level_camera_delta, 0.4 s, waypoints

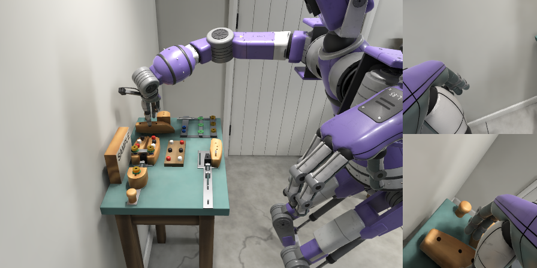R -198 517 959, 0 100 -1, -3 1 100, 51, tips 14 13 124, 24 80 125, 6 79 125, -10 41 66. L 172 241 266, 0 100 0, 99 0 17, 96, tips 15 12 123, 21 -106 124, 4 -106 125, -13 -107 122. Base. Camera 573, 0 52 85, 100 0 0

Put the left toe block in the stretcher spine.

R500524500501500500500t500499500i500500500m500500500r500500500 L500500500 B500500500
